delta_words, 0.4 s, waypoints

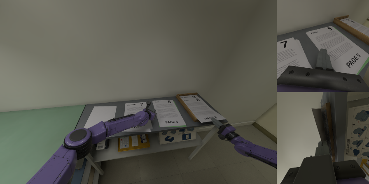R 582 599 446, -21 7 98, 2 100 -6, 2. L 130 578 519, 54 47 70, 80 0 -61, 0. Base. Camera 1509, 0 59 81, 100 0 0

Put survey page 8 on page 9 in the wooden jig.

R left 6 away 19 tipaway 0 close 2 L right 0 B500500500
